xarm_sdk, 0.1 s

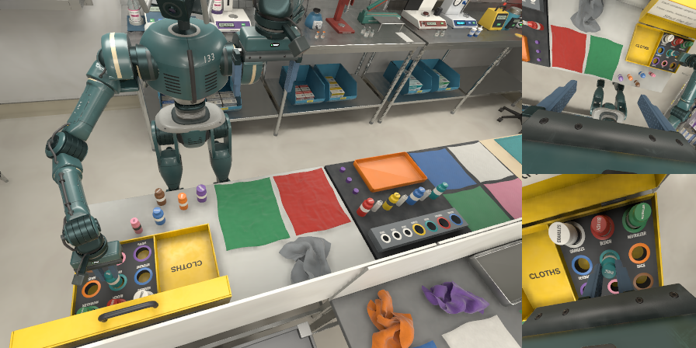R 610 -331 117, 19 0 -98, 0 -100 0, 23. L 480 115 620, 0 0 -100, 0 -100 0, 110. Base. Camera 962 -88 961, -57 28 -77, 30 95 13
right.set_servo_cartesian([609.9, -331.4, 116.9, -179.9, -10.9, -0.3])
right.set_gripper_position(177)
left.set_servo_cartesian([479.9, 115.3, 619.6, 180.0, -0.1, 0.1])
left.set_gripper_position(850)
base.move(0.0, 0.0, 0.0)

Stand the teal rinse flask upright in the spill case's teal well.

right.set_servo_cartesian([609.1, -329.6, 115.9, -179.9, -10.9, -0.3])
right.set_gripper_position(140)
left.set_servo_cartesian([479.9, 115.3, 619.5, 180.0, -0.1, 0.1])
base.move(-0.1, 0.0, 0.0)
